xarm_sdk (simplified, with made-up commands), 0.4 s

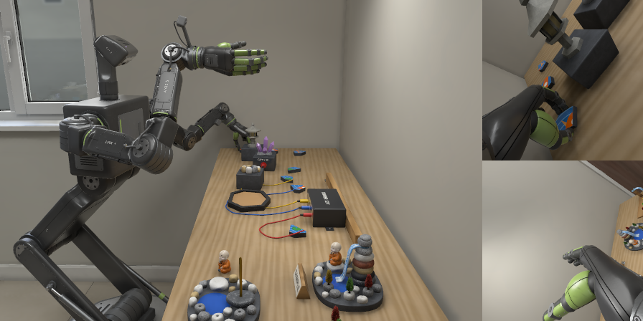R 558 -94 535, 72 67 15, 69 -69 -23, 96, tips 15 -12 123, 21 106 124, 4 106 125, -13 107 122, -28 104 102. L 272 764 18, 4 17 -99, -100 6 -3, 32, tips 15 -23 124, 24 -69 125, 6 -71 125, -10 -40 64, -21 -39 58. Base. Camera 906 -1349 579, -28 92 -27, 96 29 -1
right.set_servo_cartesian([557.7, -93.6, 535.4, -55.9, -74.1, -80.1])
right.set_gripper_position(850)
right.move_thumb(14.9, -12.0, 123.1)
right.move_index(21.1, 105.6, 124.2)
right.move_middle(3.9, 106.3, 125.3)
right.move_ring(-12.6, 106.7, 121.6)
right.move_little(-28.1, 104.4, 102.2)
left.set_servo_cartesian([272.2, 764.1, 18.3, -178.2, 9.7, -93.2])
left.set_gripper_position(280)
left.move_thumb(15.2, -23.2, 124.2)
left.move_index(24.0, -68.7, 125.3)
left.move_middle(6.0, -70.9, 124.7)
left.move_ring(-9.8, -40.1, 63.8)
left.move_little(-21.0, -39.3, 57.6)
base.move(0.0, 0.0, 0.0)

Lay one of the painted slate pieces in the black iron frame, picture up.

right.set_servo_cartesian([557.6, -93.5, 535.5, -55.9, -74.0, -80.1])
left.set_servo_cartesian([272.1, 764.7, 48.6, -178.2, 9.7, -93.2])
left.set_gripper_position(145)
left.move_thumb(16.0, -29.3, 123.4)
left.move_index(22.8, -64.4, 124.3)
left.move_middle(6.1, -66.9, 123.9)
left.move_ring(-9.7, -39.9, 59.1)
left.move_little(-21.0, -39.3, 54.6)
base.move(0.0, 0.1, 0.0)
